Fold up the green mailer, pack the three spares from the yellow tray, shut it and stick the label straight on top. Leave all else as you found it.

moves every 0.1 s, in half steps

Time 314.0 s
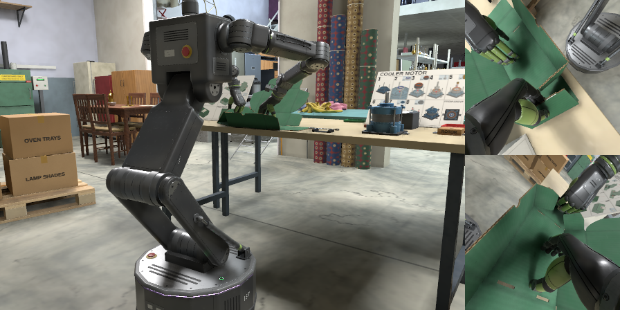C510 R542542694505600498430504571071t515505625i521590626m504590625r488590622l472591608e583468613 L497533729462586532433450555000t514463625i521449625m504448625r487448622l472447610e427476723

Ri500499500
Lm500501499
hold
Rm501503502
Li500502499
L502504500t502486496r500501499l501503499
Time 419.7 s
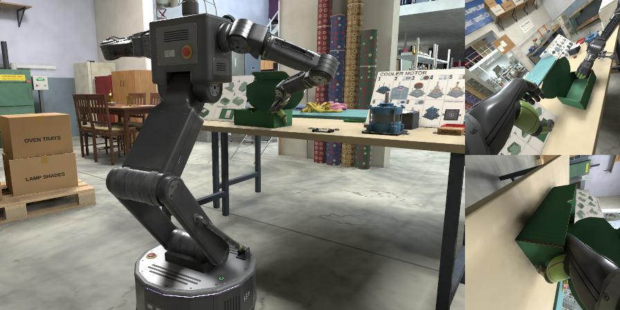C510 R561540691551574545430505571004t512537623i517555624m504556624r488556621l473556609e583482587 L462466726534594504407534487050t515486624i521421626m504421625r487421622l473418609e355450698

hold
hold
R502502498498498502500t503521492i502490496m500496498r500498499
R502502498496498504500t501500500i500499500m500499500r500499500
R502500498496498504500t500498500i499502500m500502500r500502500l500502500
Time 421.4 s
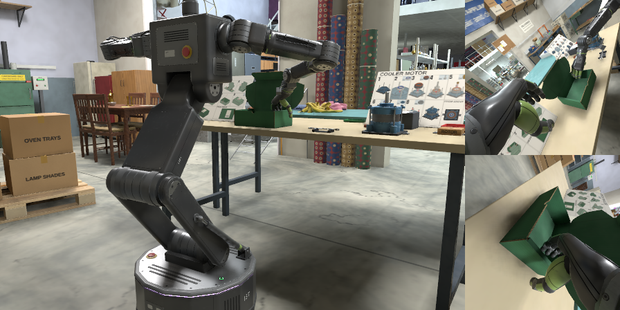C510 R562531691532591526427507568063t515508624i521585625m504585625r488586622l473587609e587469594 L462466726534594504407534487050t515486624i521421626m504421625r487421622l473418609e355450698

R496424500480502522500
R486430499480506524500
R478440502480514530500
R470452502481520534500
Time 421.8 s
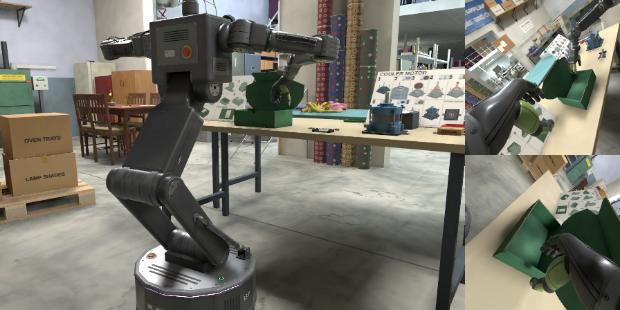C510 R559518691518598512429505570063t515508624i521585625m504585625r488586622l473587609e587463598 L462466726534594504407534487050t515486624i521421626m504421625r487421622l473418609e355450698

R468464500483522533500
R480480500490514521500e499492512
hold
R498498498
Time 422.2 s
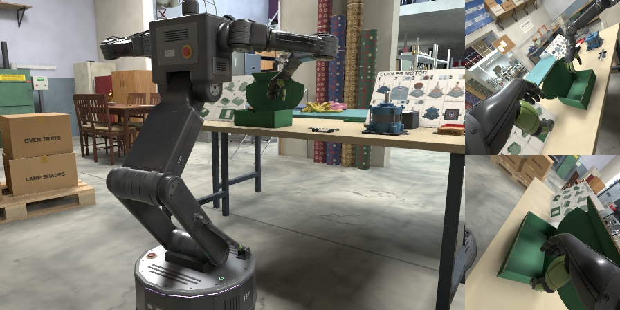C510 R553512691500600500437500578063t515508624i521585625m504585625r488586622l473587609e587462601 L462466726534594504407534487050t515486624i521421626m504421625r487421622l473418609e355450698

R500498498500500500500
hold
R497494492
R489478459
R480458423502502500500
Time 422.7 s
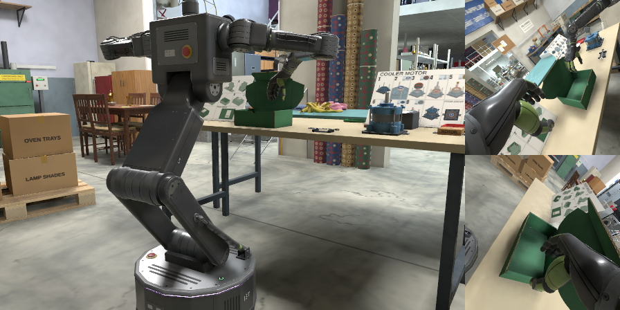C510 R553511689500600500437500578063t515508624i521585625m504585625r488586622l473587609e588461598 L462466726534594504407534487050t515486624i521421626m504421625r487421622l473418609e355450697

R488438417506508504500
R500424428511514507500
R516412445515520511500
R527404456519524513500
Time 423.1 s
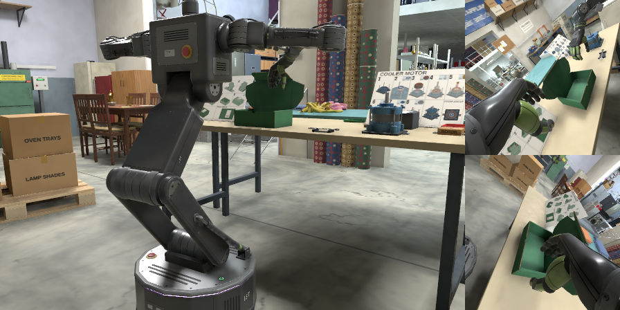C510 R551497674497600507444493582063t515508624i521585625m504585625r488586622l473587609e588456578 L462465726534594505407534487050t515486624i521421626m504421625r487421622l473418609e355450697

R531400459521526512500
R531400459523526512500
R529400460523526512500
R525408462521524510500
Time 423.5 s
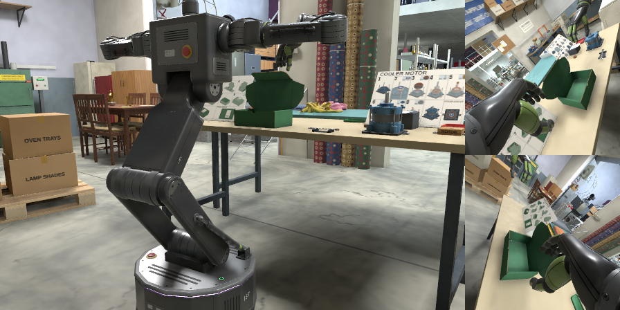C510 R558475666491597524462474589063t515508624i521585625m504585625r488586622l473587609e583452559 L462466726534594504407534487050t515486624i521421626m504421625r487421622l473418609e355450698

R516442475513514507500
hold
hold
hold
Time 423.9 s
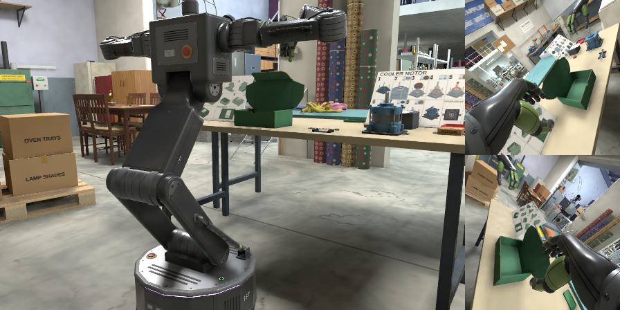C510 R561465662490594533472466590063t515508624i521585625m504585625r488586622l473587609e581451554 L462465726534594505407534487050t515486624i521421626m504421625r487421622l473418609e355450698

hold
hold
R498498496
R498496494
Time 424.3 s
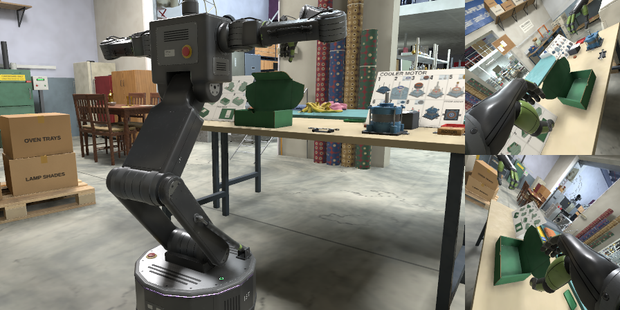C510 R561465662490594533472466590063t515508624i521585625m504585625r488586622l473587609e580451554 L462466726534594505407534487050t515486624i521421626m504421625r487421622l473418609e355450698

hold
hold
hold
B500501500
B500504499
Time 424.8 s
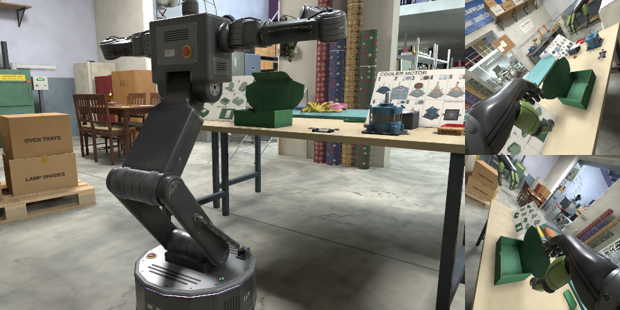C510 R560465661490594533472466590063t515508624i521585625m504585625r488586622l473587609e580451554 L462465726534594505407534487050t515486624i521421626m504421625r487421622l473418609e355450698

B499508497
B498512495
B498516494
B497521493
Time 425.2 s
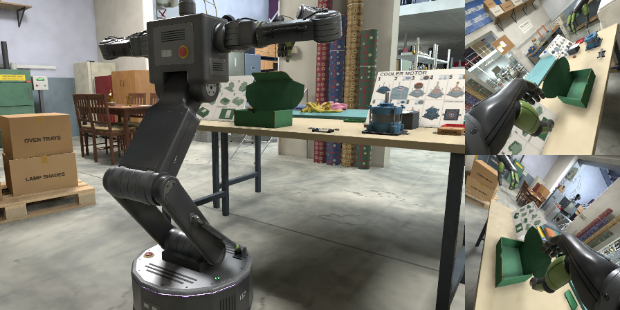C510 R558465662490594533473466590063t515508624i521585625m504585625r488586622l473587609e575451554 L460465727534594504407534488050t515486624i521421626m504421625r487421622l473418609e351450701

B497525492
B497528490
B496531489
B495535488
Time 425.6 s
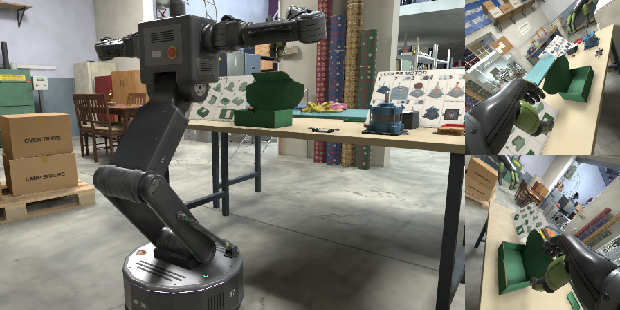C510 R547465665491594533475466591063t515508624i521585625m504585625r488586622l473587609e562451556 L451466733534594503406534491050t515486624i521421626m504421625r487421622l473418609e343450709

B495539486
B495542485
B495545484
B495548483
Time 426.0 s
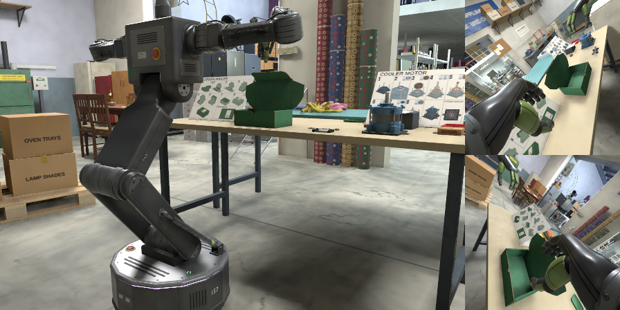C510 R533465668493594533479466592063t515508624i521585625m504585625r488586622l473587609e543451559 L440465741534594502406534496050t515486624i521421626m504421625r487421622l473418609e331450722

B494551482
B494554481
B494556480
B493559479
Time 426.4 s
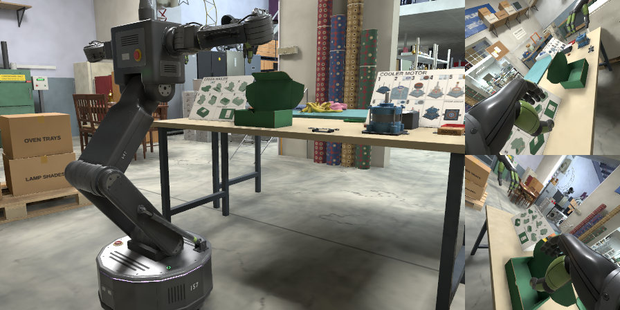C510 R515465675495594534485466593063t515508624i521585625m504585625r488586622l473587609e519451565 L427465752534594500406534501050t515486624i521421626m504421625r487421622l473418609e317450740

B493561479
B493563478
B493564477
B493566477
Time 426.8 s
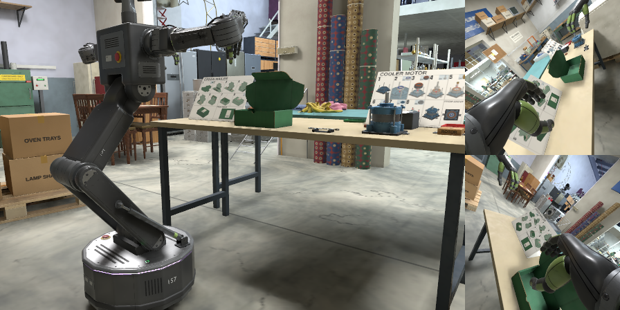C510 R497465682497594534490466593063t515508624i521585625m504585625r488586622l473587609e491451573 L414465765534594498406534506050t515486624i521421626m504421625r487421622l473418609e301450762

B492568477
B492568476
B493569475
B493570475
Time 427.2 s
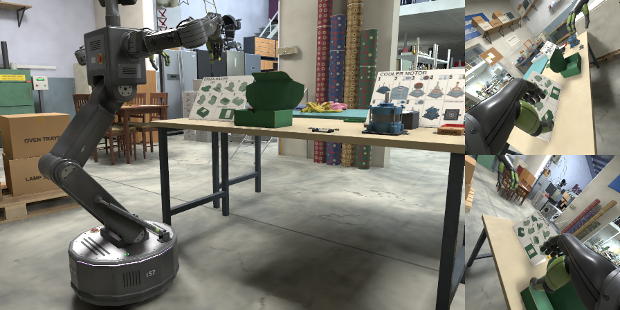C510 R473465694499594534498466594063t515508624i521585625m504585625r488586622l473587609e462451585 L396465783534594495407534514050t515486624i521421626m504421625r487421622l473418609e286450787

B492570475
B492570475
B492570476
B492570476
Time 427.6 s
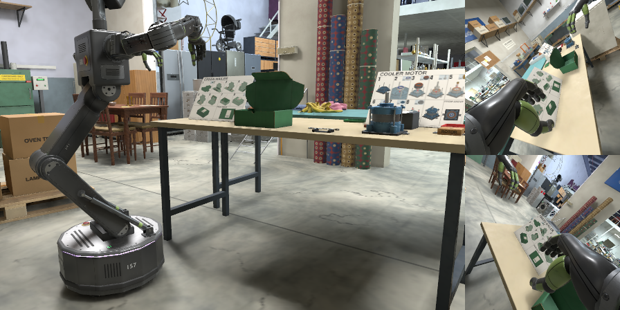C510 R452465707502594534505466594063t515508624i521585625m504585625r488586622l473587609e432451599 L382465802533594492408534521050t515486624i521421626m504421625r487421622l473418609e272450813

B493570476
B493569476
B492568476
B492566476
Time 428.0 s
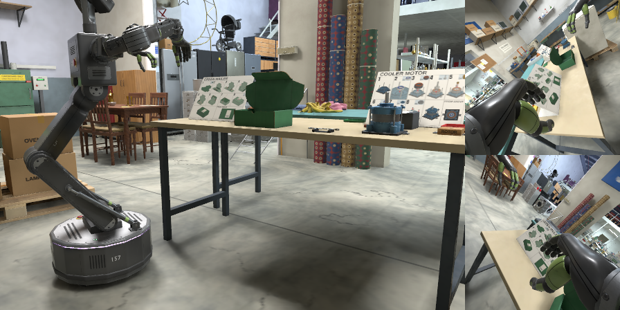C510 R432465721505594534512466593063t515508624i521585625m504585625r488586622l473587609e404451615 L369466821533594490410534528050t515486624i521421626m504421625r487421622l473418609e261450840

B493565477
B493563478
B493561478
B494559479
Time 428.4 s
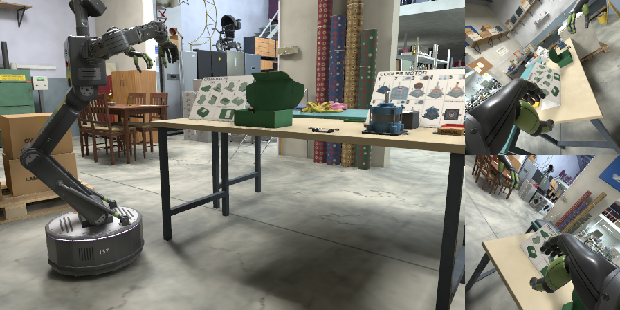C510 R414465735507594533518466592063t515508624i521585625m504585625r488586622l473587609e379451631 L359466839532594487412534534050t515486624i521421626m504421625r487421622l473418609e252450866

B494557480
B494555481
B494552482
B494548483
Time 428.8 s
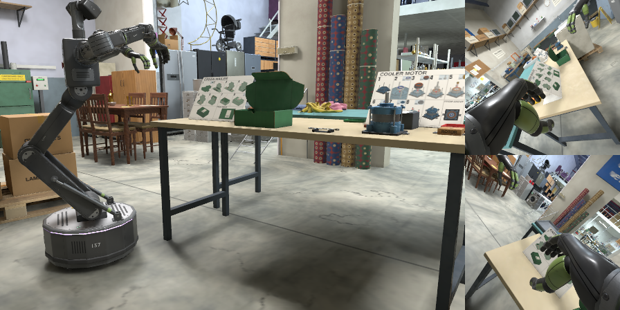C510 R400465749509594533524466591063t515508624i521585625m504585625r488586622l473587609e359451646 L351466856531594486415534539050t515486624i521421626m504421625r487421622l473418609e246450889

B494545484
B495542485
B496540486
B496536487
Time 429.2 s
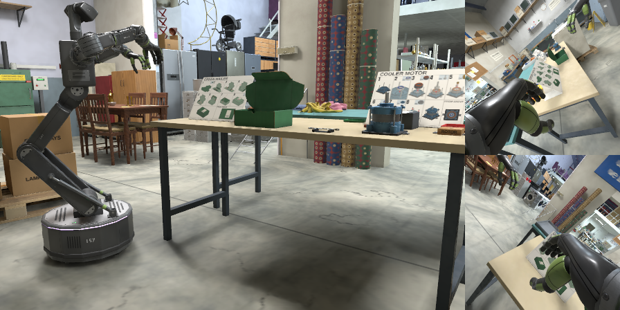C510 R389465759510594532528466590063t515508624i521585625m504585625r488586622l473587609e344451659 L345465868531594484417534543050t515486624i521421626m504421625r487421622l473418609e242450907

B496532489
B496528490
B497525491
B497521493
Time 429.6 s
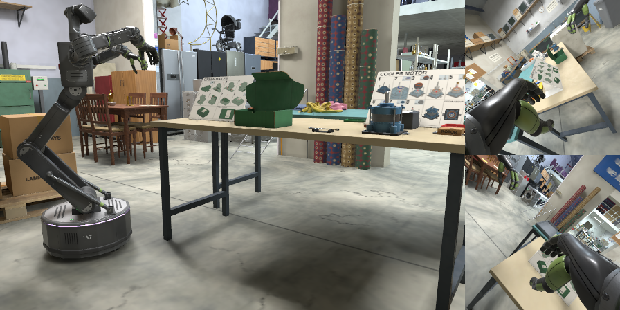C510 R382465767511594532531466589063t515508624i521585625m504585625r488586622l473587609e334451668 L342466878530594483418534546050t515486624i521421626m504421625r487421622l473418609e240450919

B498517494
B498513495
B499509497
B500505499
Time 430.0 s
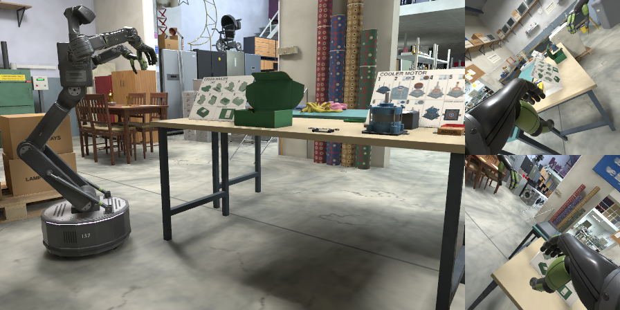C510 R379465771512594532532466588063t515508624i521585625m504585625r488586622l473587609e329451673 L340466882530594483419534547050t515486624i521421626m504421625r487421622l473418609e239450925

B500502499
B501504496
B504509492
B506515487
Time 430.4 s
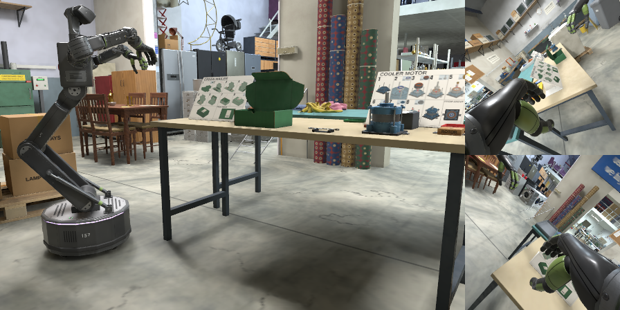C510 R379465770512594532533466588063t515508624i521585625m504585625r488586622l473587609e328451675 L342465882529594483419534548050t515486624i521421626m504421625r487421622l473418609e240450927

B508520482
B510525478
B512530474
B514534469
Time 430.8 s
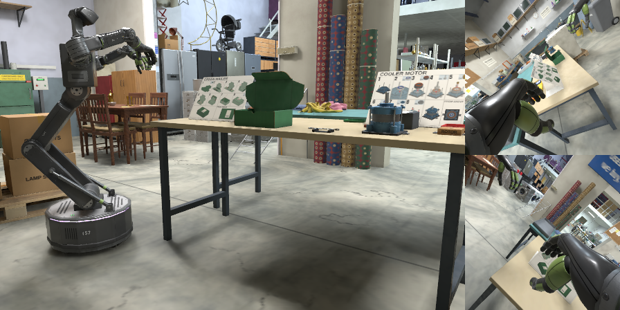C510 R378465775514594531539466586063t515508624i521585625m504585625r488586622l473587609e320451682 L348465889528594481422534553050t515486624i521421626m504421625r487421622l473418609e249450940

B517539465
B518543462
B520546458
B522550455
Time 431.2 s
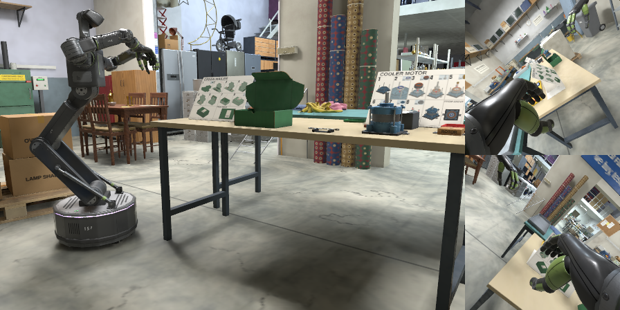C510 R376465782518594529549466580063t515508624i521585625m504585625r488586622l473587609e309451697 L360465899526594478429534562050t515486624i521421626m504421625r487421622l473418609e268450961

B523554452
B524557449
B526559447
B528561445
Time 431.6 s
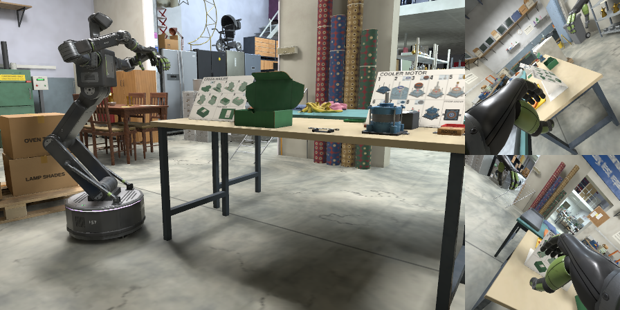C510 R376465791522594527559466573063t515508624i521585625m504585625r488586622l473587609e296451718 L375465909523594474438534571050t515486624i521421626m504421625r487421622l473418609e297450986

B528563443
B529564441
B530566440
B530567440
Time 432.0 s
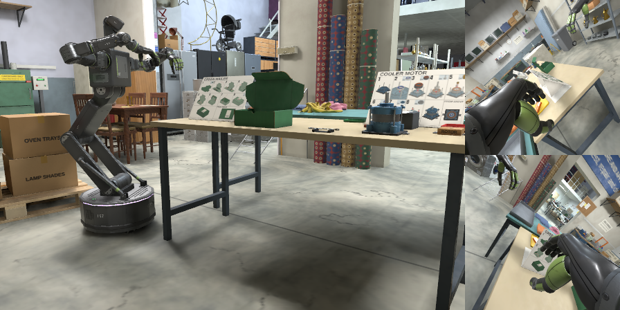C510 R377465802526594522571466562063t515508624i521585625m504585625r488586622l473587609e286451745 L397465918518594471451534580050t515486624i521421626m504421625r487421622l473418609e334450999

B530567440
B530567440
B530566440
B529565441
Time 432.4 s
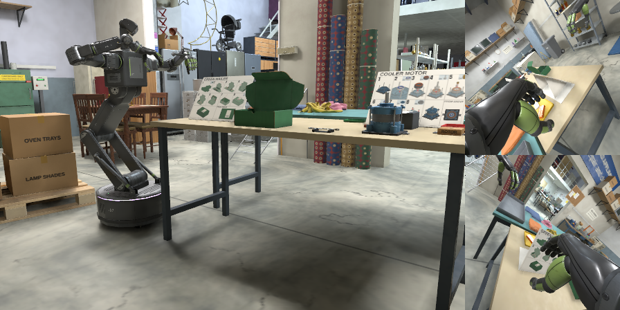C510 R382465816530594516582466546063t515508624i521585625m504585625r488586622l473587609e280451774 L425465925511594468469534589050t515486624i521421626m504421625r487421622l473418609e376450999

B528564442
B528563443
B527561444
B526559447
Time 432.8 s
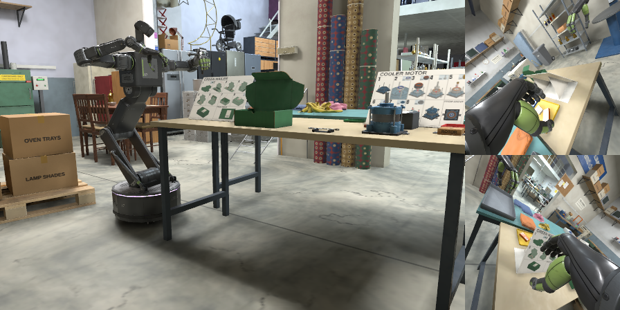C510 R387465825532594511589466531063t515508624i521585625m504585625r488586622l473587609e280451802 L449466925505594466485534593050t515486624i521421626m504421625r487421622l473418609e418450999

B525557450
B523553452
B521549455
B520546459
